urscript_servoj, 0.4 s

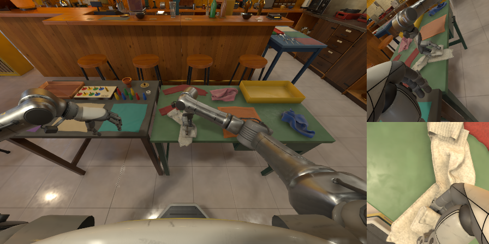R joints 53 18 -54 83 62 -102 61, 566 -18 840, -72 -4 -69, 69 3 -72, 16, tips 16 35 134, 25 67 135, 6 67 135, -11 68 131. L joints 6 83 -8 134 93 -57 -16, 461 343 1000, 0 0 -100, -50 87 0, 69, tips 12 -8 134, 25 -94 135, 7 -93 135, -11 -94 131. Torso joints 762. Base. Head 0 50. Camera 133 3 1456, 64 0 -77, 0 -100 0
servoj([0.9241, 0.3226, -0.9478, 1.4569, 1.0779, -1.7811, 1.0645]) # right
rq_move(215) # right
set_thumb([0.016, 0.035, 0.134]) # right
set_index([0.025, 0.067, 0.135]) # right
set_middle([0.006, 0.067, 0.135]) # right
set_ring([-0.011, 0.068, 0.131]) # right
servoj([0.1064, 1.4477, -0.1461, 2.3429, 1.6157, -0.9964, -0.2832]) # left
rq_move(85) # left
set_thumb([0.012, -0.008, 0.134]) # left
set_index([0.025, -0.094, 0.135]) # left
set_middle([0.007, -0.093, 0.135]) # left
set_ring([-0.011, -0.094, 0.131]) # left
set_torso([0.762])
set_base([0.000, 0.000, 0.0000])
set_head([-0.0016, 0.8715])

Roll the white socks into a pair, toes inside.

servoj([0.8990, 0.3619, -0.9828, 1.5678, 0.9153, -1.6934, 1.1091]) # right
rq_move(205) # right
set_thumb([0.015, 0.032, 0.134]) # right
set_index([0.025, 0.068, 0.135]) # right
set_middle([0.007, 0.069, 0.135]) # right
set_ring([-0.011, 0.069, 0.131]) # right
set_thumb([0.011, -0.008, 0.134]) # left
set_ring([-0.011, -0.095, 0.131]) # left
